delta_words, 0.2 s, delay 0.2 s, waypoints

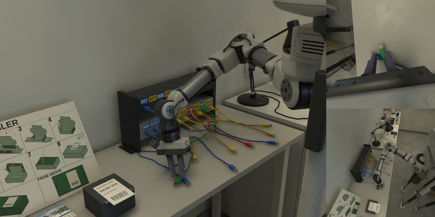R 28 657 1020, 15 96 -22, -87 23 44, 24. Camera 1457, -1 38 93, 100 3 0

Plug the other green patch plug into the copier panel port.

R down 16 away 2 tipnear 3 tipleft 2 open 1
